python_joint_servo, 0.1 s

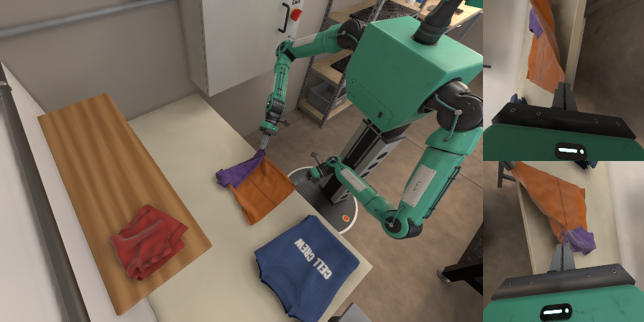R joints 18 56 -59 118 25 -30 -47, 476 -166 890, 54 54 -65, 68 18 71, 3. L joints 25 27 -101 106 -42 -80 24, 376 40 793, 86 -12 -49, -51 -14 -85, 2. Torso joints 781. Base. Camera 905 441 1776, -27 -52 -81, -92 40 5
right.servo_j([0.313, 0.972, -1.036, 2.064, 0.442, -0.531, -0.812])
right.gripper.move(0.003)
left.servo_j([0.433, 0.479, -1.762, 1.844, -0.729, -1.404, 0.411])
left.gripper.move(0.002)
torso.move(0.781)
base.move(0.000, 0.000, 0.000)

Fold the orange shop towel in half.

right.servo_j([0.312, 0.971, -1.035, 2.065, 0.440, -0.531, -0.811])
right.gripper.move(0.001)
left.servo_j([0.423, 0.483, -1.766, 1.857, -0.738, -1.416, 0.407])
left.gripper.move(0.016)
